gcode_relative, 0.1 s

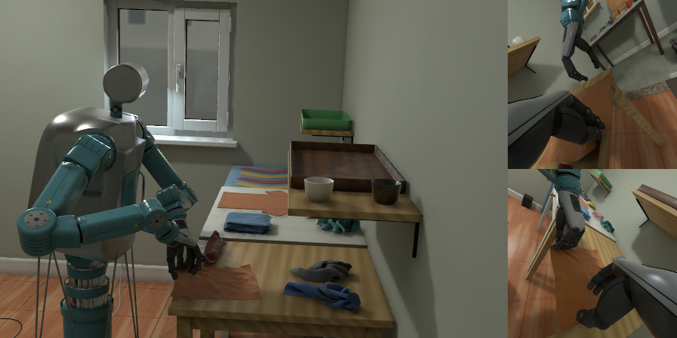R 368 -303 67, 4 4 -100, 68 73 5, 40, tips 15 19 124, 21 75 125, 4 74 125. L 339 -138 26, 8 -12 -99, -56 82 -14, 0, tips 14 -41 125, 26 -47 125, 4 -51 127. Base. Camera 613 -1930 710, -4 98 -21, 100 4 4

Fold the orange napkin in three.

T1 G91 G1 X-0.3 Y-0.3 Z-5.1 A-0.1 B0.2 C0.0 S40.1
